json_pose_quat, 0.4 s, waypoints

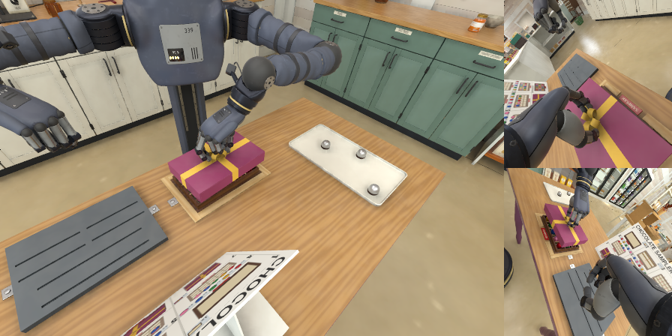R 501 -300 179, 0 0 -100, 50 87 0, 0, tips 17 35 107, 18 58 108, 7 43 74, -10 40 66, -21 39 60. L 505 15 92, 0 0 -100, -18 98 0, 40, tips 15 -19 124, 24 -74 125, 6 -75 125, -11 -42 56, -22 -42 51. Base. Camera 966 -67 515, -64 26 -72, 33 94 4
{"right": {"position": [0.501, -0.300, 0.179], "rotation": [0.000, -0.258, -0.966, -0.001], "gripper": 0.000, "thumb": [0.017, 0.035, 0.107], "index": [0.018, 0.058, 0.108], "middle": [0.007, 0.043, 0.074], "ring": [-0.010, 0.040, 0.066], "little": [-0.021, 0.039, 0.060]}, "left": {"position": [0.505, 0.015, 0.092], "rotation": [0.001, -0.092, 0.996, 0.001], "gripper": 0.040, "thumb": [0.015, -0.019, 0.124], "index": [0.024, -0.074, 0.125], "middle": [0.006, -0.075, 0.125], "ring": [-0.011, -0.042, 0.056], "little": [-0.022, -0.042, 0.051]}, "base": [0.000, 0.000, 0.000]}

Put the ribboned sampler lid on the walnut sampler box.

{"right": {"position": [0.500, -0.300, 0.179], "gripper": 0.001, "middle": [0.006, 0.044, 0.074], "ring": [-0.010, 0.040, 0.065], "little": [-0.022, 0.040, 0.059]}, "left": {"position": [0.497, 0.009, 0.081], "rotation": [0.000, -0.064, 0.998, 0.000], "gripper": 0.026, "thumb": [0.016, -0.034, 0.122], "index": [0.023, -0.066, 0.123], "middle": [0.006, -0.068, 0.123], "ring": [-0.010, -0.042, 0.056], "little": [-0.021, -0.041, 0.052]}}
